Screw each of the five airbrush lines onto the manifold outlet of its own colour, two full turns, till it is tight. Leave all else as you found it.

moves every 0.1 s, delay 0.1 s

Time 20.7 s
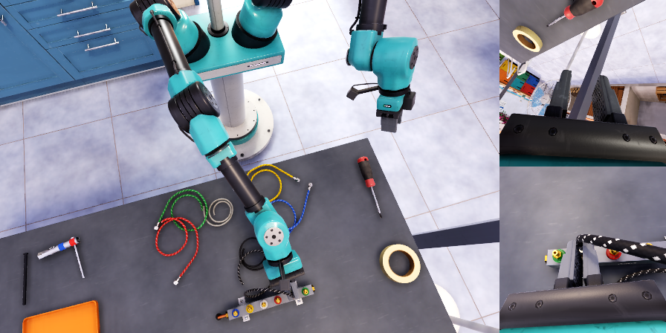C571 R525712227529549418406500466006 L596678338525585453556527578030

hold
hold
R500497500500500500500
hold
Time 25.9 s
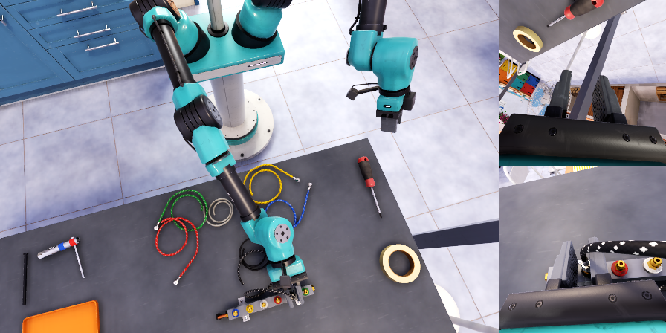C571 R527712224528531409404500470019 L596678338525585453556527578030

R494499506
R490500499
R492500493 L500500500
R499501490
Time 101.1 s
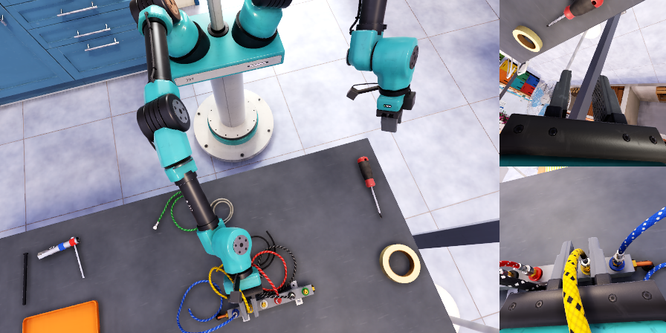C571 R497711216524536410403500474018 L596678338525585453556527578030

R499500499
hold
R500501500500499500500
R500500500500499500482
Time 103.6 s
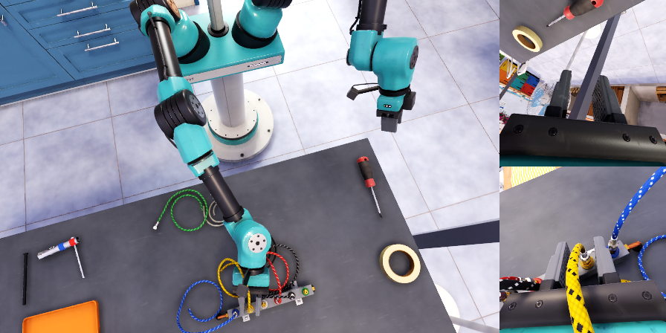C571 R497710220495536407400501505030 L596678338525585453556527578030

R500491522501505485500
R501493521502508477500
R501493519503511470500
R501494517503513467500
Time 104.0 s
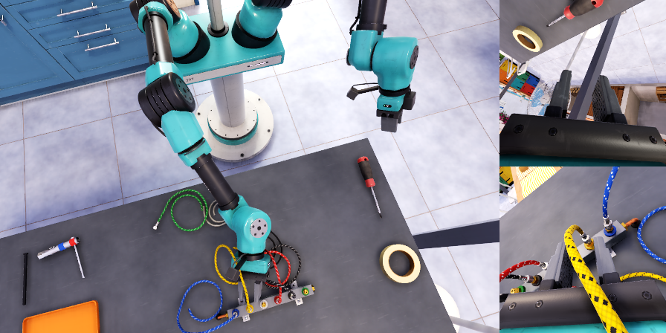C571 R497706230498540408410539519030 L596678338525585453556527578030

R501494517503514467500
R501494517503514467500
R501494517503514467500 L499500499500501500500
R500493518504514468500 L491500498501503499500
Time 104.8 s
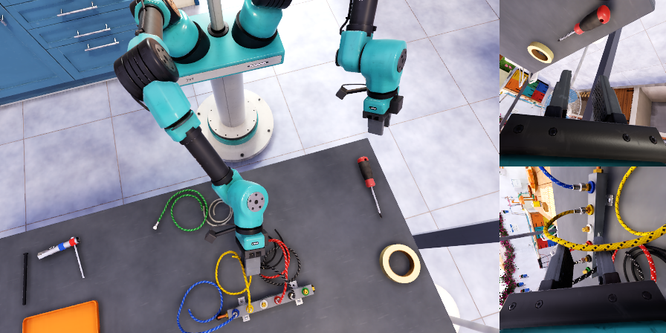C571 R497697249503550413475584548030 L581678335519586453569522569030

R484474544509501495500 L441498488504519498500
R472474541509502496500 L439498488504519497500
R461478534509504497500 L440499488504519497500
R453479529508505496500 L439500487503520497500
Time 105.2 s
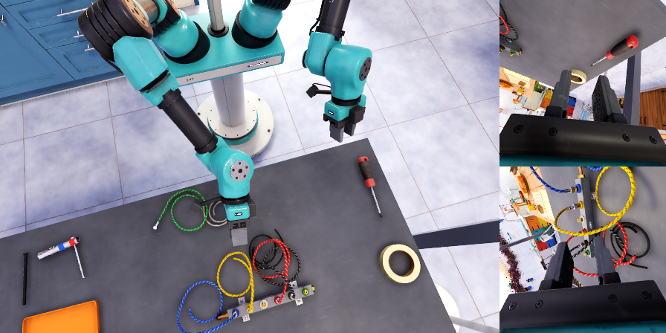C571 R485687266504560420484579559030 L554677329509589455587515547030

R450481527507506496500 L440502486503519497500
R446481526506508496500 L440504484503519497500
R446482526506508495500 L441506482503518498500
R446487524506509495500 L443508482503517498500
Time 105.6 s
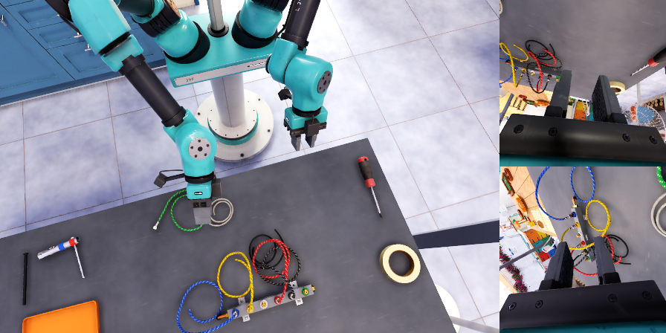C571 R463678279501567426496574567030 L528679323501590457597509521030

R444491524506510495500 L442508482502517497500
R444497525507510495500 L443508481502517497500
R443500525507510495500 L441508481501517498500
R443502525506511495500 L441509481501516499500
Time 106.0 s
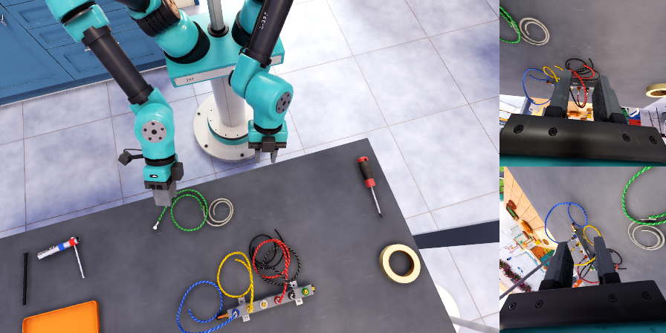C571 R436676291496574433515567573030 L499683314493592461600504492030

R442501525506512495500 L442508481500516499500
R442502525506513495500 L441508480499516499500
R444502525505513495500 L442508481499515499500
R443502525504514494500 L441508481499515499500
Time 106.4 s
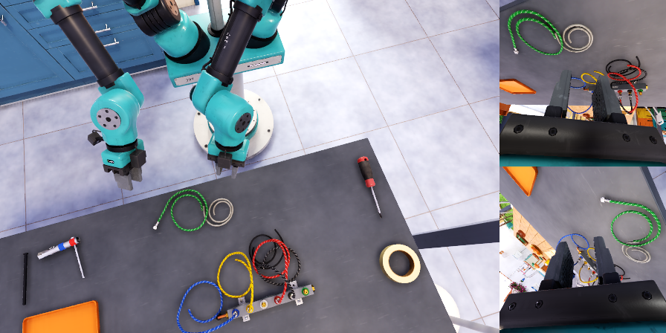C571 R414677301491579440532560573030 L476686306487592463596502472030

R442501525503514494500 L442509481498514500500
R443501525503514494500 L444512479497513501500
R444501525503515495500 L447515477497513501500
R444501524502516495500 L450521475497512501500
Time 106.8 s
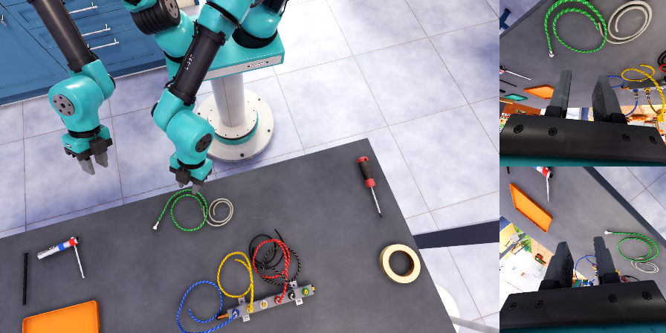C571 R389678312486583445553553566030 L451691297479591463588501452030

R443501524501517495500 L452527473497512501500
R446502524501516495500 L454530472497511502500
R452501522501515496500 L459530473496509503500
R463500516500511497500 L468530479496507502500
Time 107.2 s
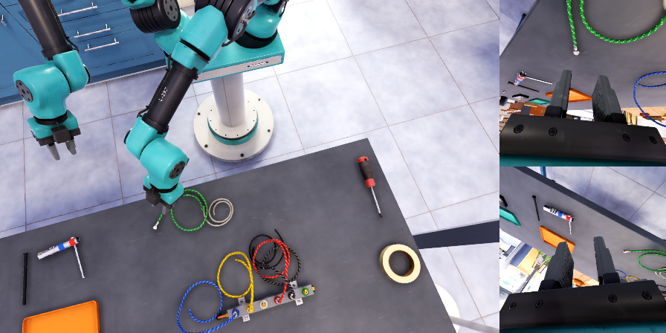C571 R365678323480585450571547552030 L431703285470588464579501438030

R475500511500508498500 L477528485496505502500
R488500505 L488521492
L497515497499501501500
L500507499
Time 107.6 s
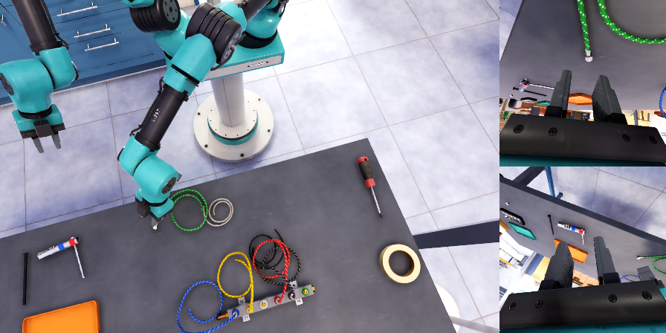C571 R359678326478585452576546547030 L424714281467586462575500434030

L501502500500500500500
hold
L500500500
L500501500500500500496
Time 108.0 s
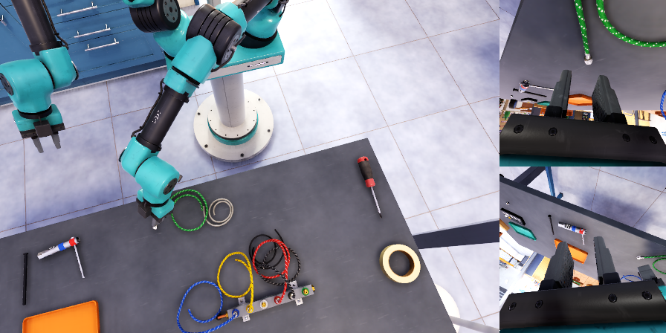C571 R359678326478585452576546547030 L424714281467586462575500434030

L499505498
L498510496
L497516495
L496519494499500501500
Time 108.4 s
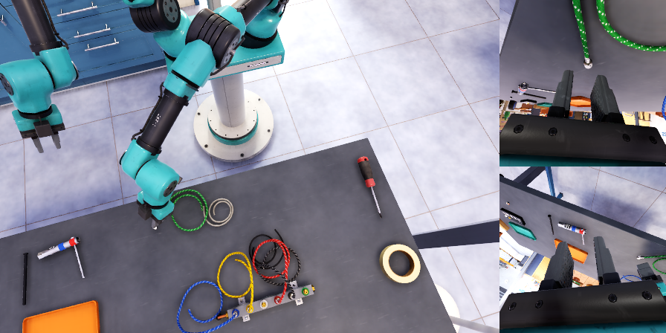C571 R359678326478585452576546547030 L423719280467586462575500434026

L496519494
L498516496
L499511498
L499507500
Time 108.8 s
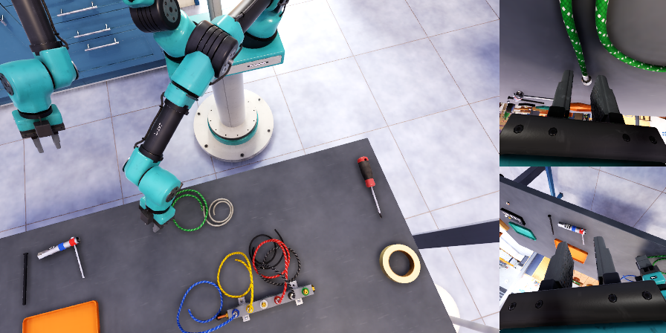C571 R359678326478585452576546547030 L422725278466586461575500434026

L499504501
hold
hold
L499500499500500500474
L499500498
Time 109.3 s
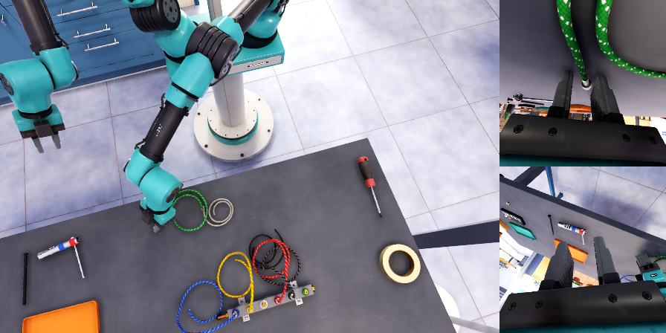C571 R359678326478585452576546547030 L422725278466586461575500434024

L499500498
hold
hold
hold
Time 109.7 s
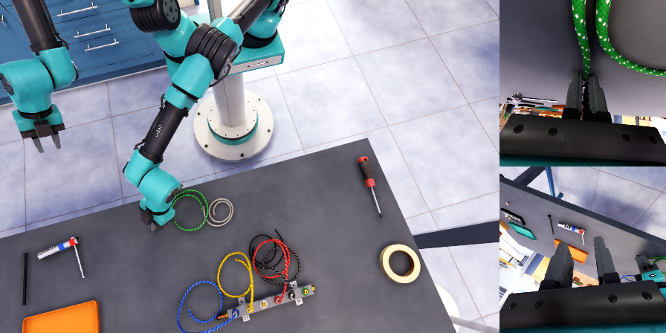C571 R359678326478585452576546547030 L422725278466586461575500434006

hold
L500495500
L500487500
L502474500499501499500
L505463501498503497500
L510453504495506495500
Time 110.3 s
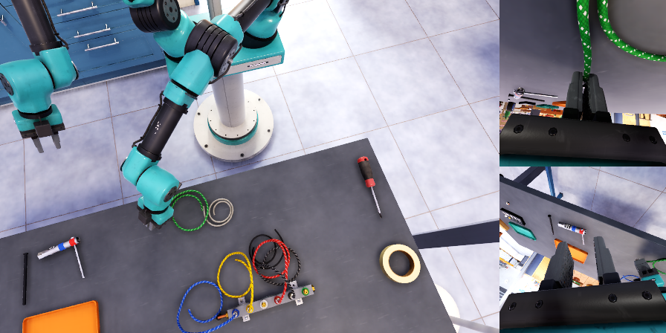C571 R359678326478585452576546547030 L423717278467586461574498433006

L514448506493508493500
L517444507492509491500
L518442507491510490500
L519440508489510489500
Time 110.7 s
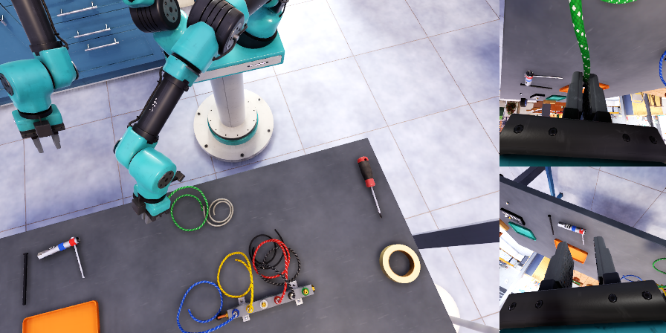C571 R359678326478585452576546547030 L429694280471585455565482426006

L519441508489509490500
L517440507489509490500
L515441506489509490500
L512440506488509491500
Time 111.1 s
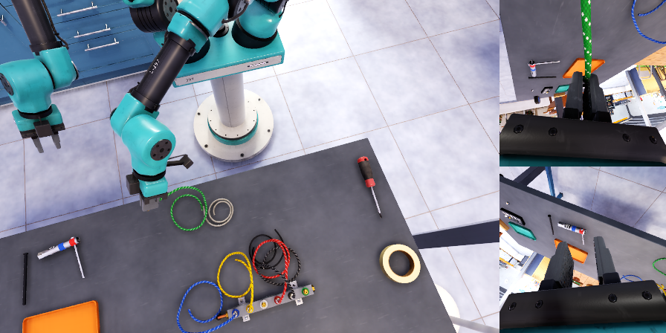C571 R359678326478585452576546547030 L437667284477580445549460422006

L511439505487508491500
L511438505486508490500
L512439505486507491500
L515441506487506490500
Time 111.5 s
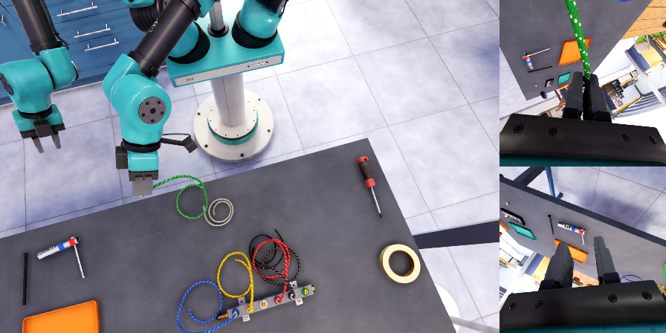C571 R359678326478585452576546547030 L442640286480571432532439427006

L520447506488506489500
L532459506490505489500
L545473506493503488500
L555484506495501486500
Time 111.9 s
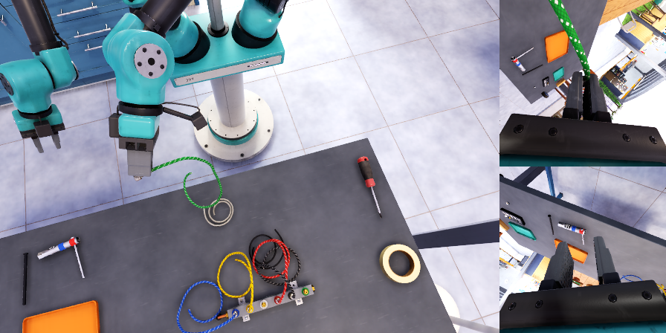C571 R359678326478585452576546547030 L454620289485561423515424437006

L561491506497501485500
L563494507498501486500
L563495507498500486500
L563497505498499486500
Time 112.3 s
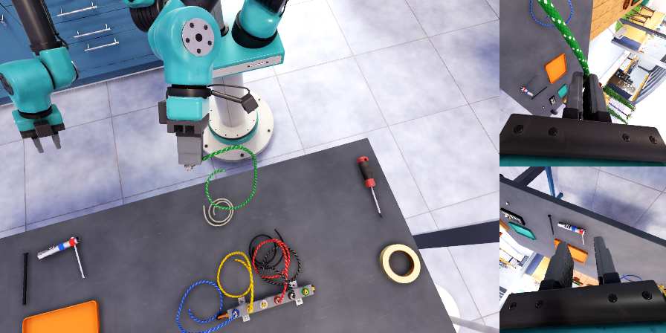C571 R359678326478585452576546547030 L484615292499559419495419441006

L562501501499499486500
L561508497500499485500
L561513494501498485500
L560516492502498486500
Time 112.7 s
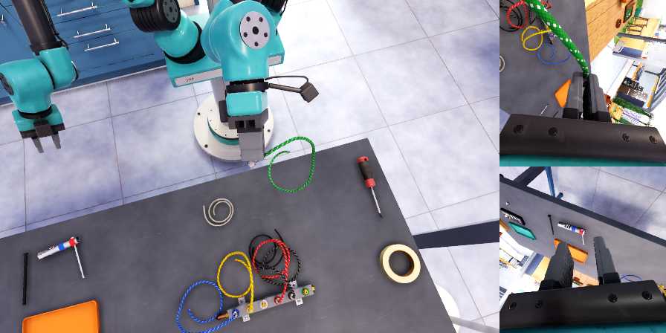C571 R359678326478585452576546547030 L508618292511557419480421442006

L560517490502498486500
L560519490502498486500
L557521489503499485500
L546527487504501485500
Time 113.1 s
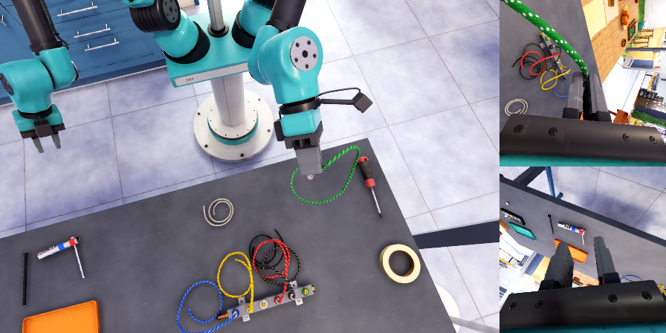C571 R359678326478585452576546547030 L534625287526556421465429438006

L533536485505503485500
L519545483507505485500
L507552480509507486500
L499556478509508486500
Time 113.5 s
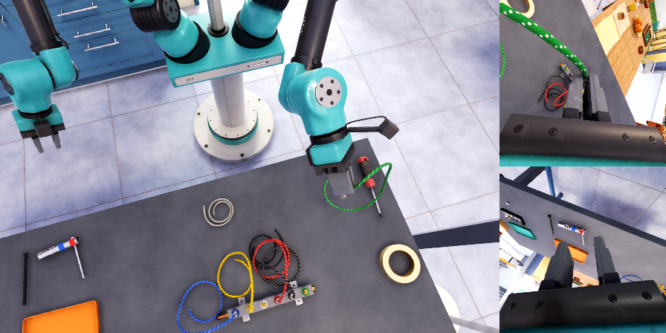C571 R359678326478585452576546547030 L547643280534556425447446435006

L498558478508508486500
L497558479508508486500
L498557479508509487500
L497556478507509487500
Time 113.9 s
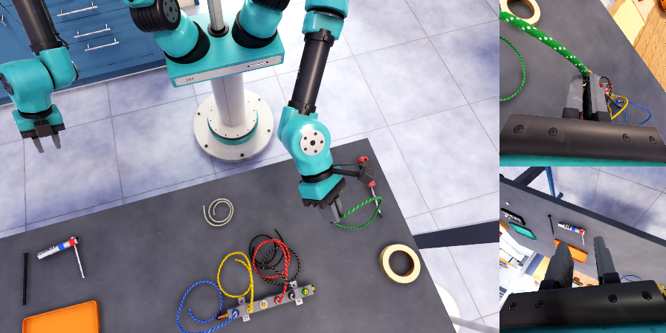C571 R359678326478585452576546547030 L546668270538558428429468437006

L496556477506509488500
L492551473504510488500
L486543468502510487500
L480536463499509488500
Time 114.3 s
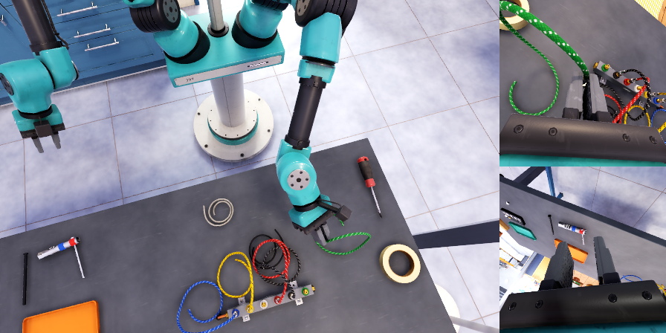C571 R359678326478585452576546547030 L543691259538557427417488446006

L477529461497509489500
L484521466497507492500
L492516473497504495500
L498510483
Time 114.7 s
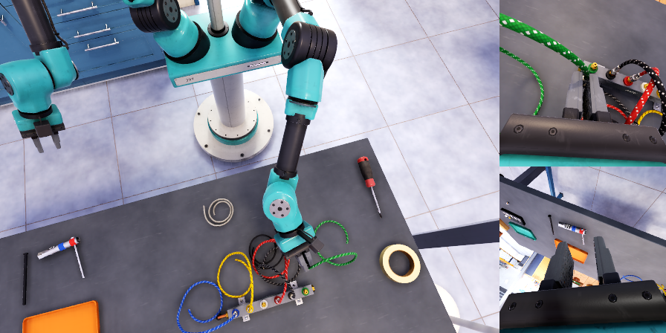C571 R359678326478585452576546547030 L535703243538550422410499456006

L501506491
L502502496
hold
hold
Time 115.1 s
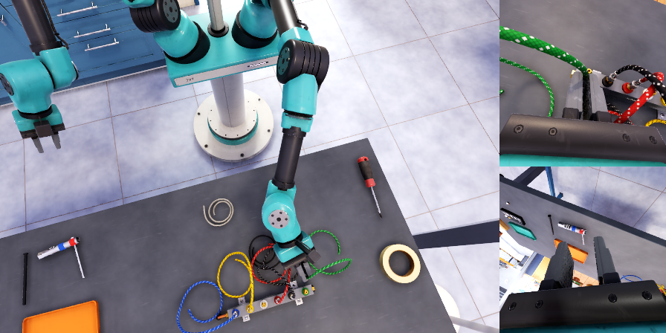C571 R359678326478585452576546547030 L536706240538548421410499457006

L500500500500500499500
hold
hold
hold
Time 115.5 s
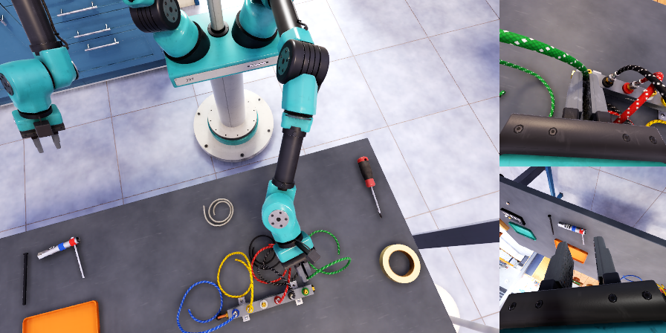C571 R359678326478585452576546547030 L536706240538548421410500457006

L500501496
L500503491
L501505486
L502505482
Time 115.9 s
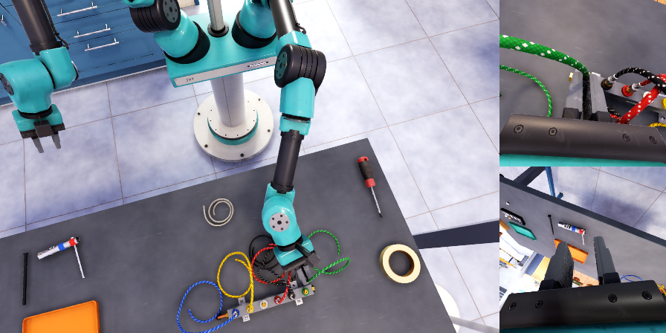C571 R359678326478585452576546547030 L536707236538548421410500457006

L501507483
L500508487
L501507492
L500505497
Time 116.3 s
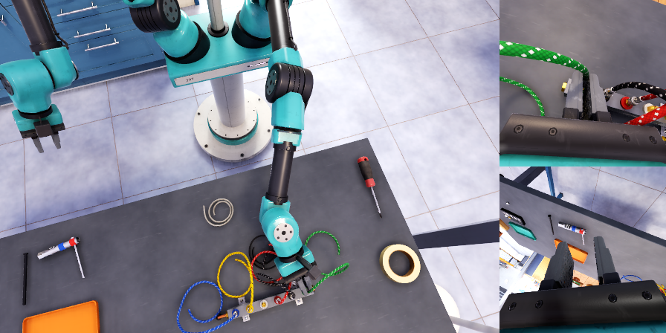C571 R359678326478585452576546547030 L536710230538548421410500457006

hold
hold
hold
hold
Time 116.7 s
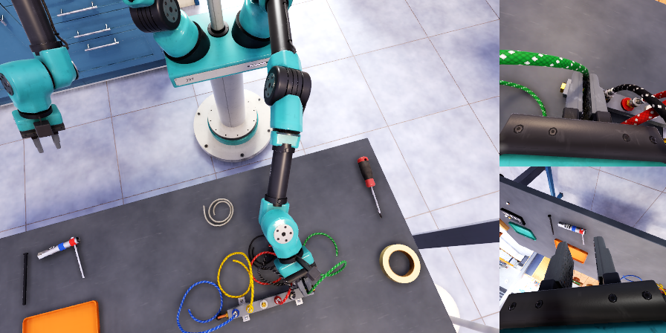C571 R359678326478585452576546547030 L536711230538548421410500457006

hold
L500502500
L501503500
L501504500
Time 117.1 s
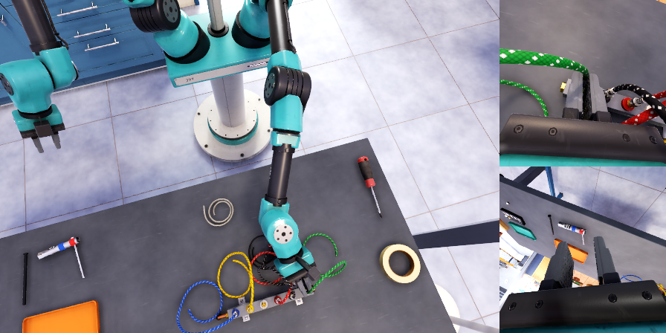C571 R359678326478585452576546547030 L536711230538548421410500457006

L500504500
L500504500
L501503500500501500500
L501502500500504500500
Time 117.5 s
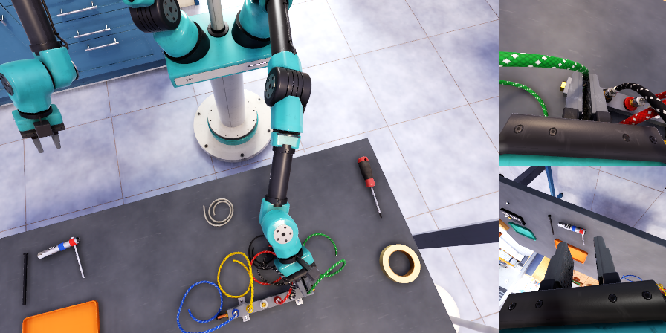C571 R359678326478585452576546547030 L536712230537548420409500458006

L501502500500506500500
L501502500500505500500
hold
L500502500
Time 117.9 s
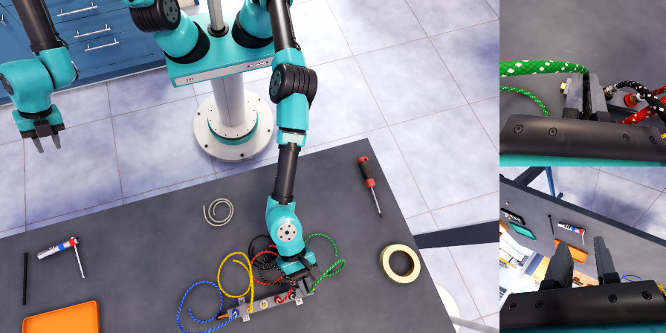C571 R359678326478585452576546547030 L536712230532548418407500464006

hold
hold
L500500500
L500498500
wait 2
L501499500500503500500
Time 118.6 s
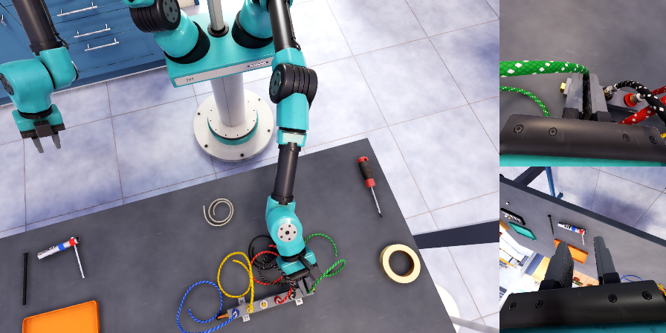C571 R359678326478585452576546547030 L536712230532548418407500464006

L501500500500508500500
L501501500500513500500
L501501500500516500500
L501501500500514500500
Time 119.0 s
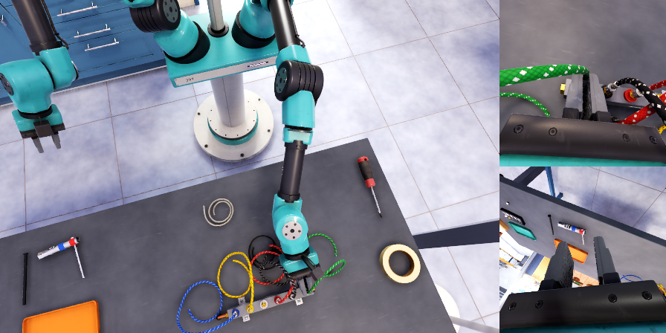C571 R359678326478585452576546547030 L537712230519548414402500478006

L501501500500510500500
L500501500500505500500
hold
hold
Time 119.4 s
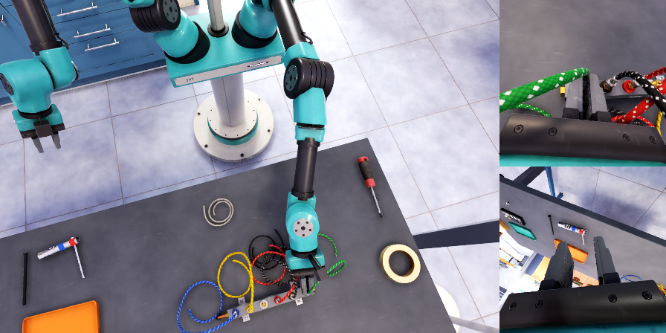C571 R359678326478585452576546547030 L537712230508548413400500490006

hold
hold
L500501500500500500512
hold
hold
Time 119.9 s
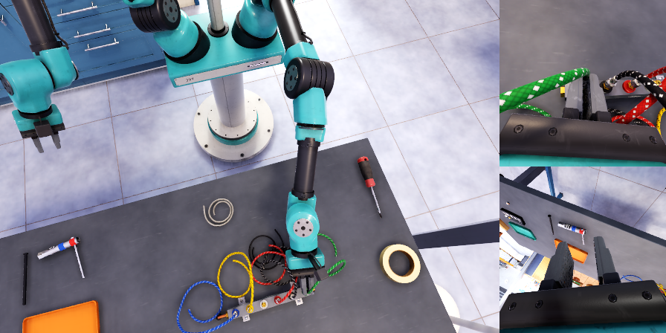C571 R359678326478585452576546547030 L537713231508548413400500490015

hold
hold
L501499499498499499500
L501499498496498499500
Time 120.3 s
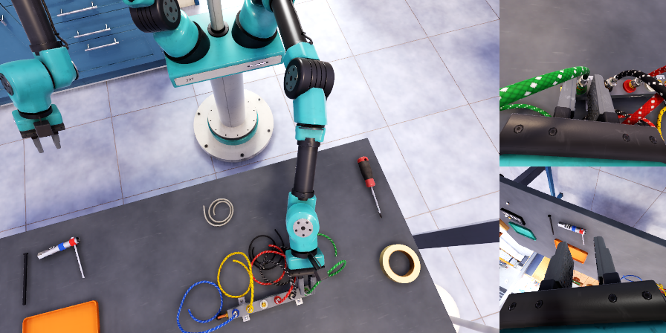C571 R359678326478585452576546547030 L537713230509547412401500490018

L500500498494497499500
L500500498493496499500
L500500498491495499500
L500499497490494499500
